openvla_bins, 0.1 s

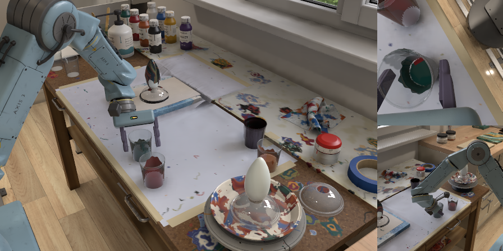R -156 55 970, 17 98 -11, -97 14 -18, 72. Base. Camera 604, -2 -84 -54

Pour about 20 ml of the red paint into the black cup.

128 120 124 128 128 128 254 128 128 128
